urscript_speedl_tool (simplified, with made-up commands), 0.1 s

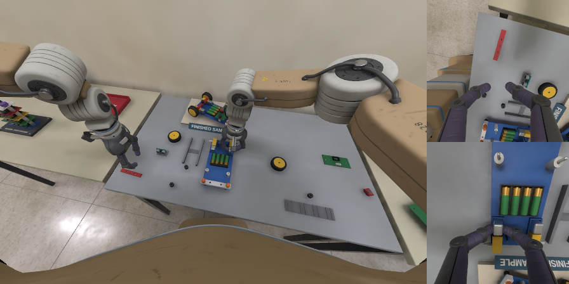R 76 525 337, -1 100 3, -98 -1 18, 11, tips 0 -14 145, 0 14 146. L -267 440 244, 0 100 1, -7 -1 100, 26, tips 0 22 146, 0 -21 147. Base. Head 0 54. Camera 1375, 0 81 58, 100 0 0

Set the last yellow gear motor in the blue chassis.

right: speedl(in_tool([-0.005, -0.005, 0.022, 0.00, 0.00, 0.00]), a=5)
right: rq_move(254)
right: set_thumb([0.000, 0.000, 0.000])
right: set_index([0.000, 0.000, 0.000])
left: speedl(in_tool([0.000, 0.000, 0.000, 0.00, 0.00, 0.00]), a=5)
left: rq_move(203)
left: set_thumb([0.000, 0.000, 0.000])
left: set_index([0.000, 0.000, 0.000])
set_base([0.000, 0.000, 0.00])
set_head([0.00, 0.00])
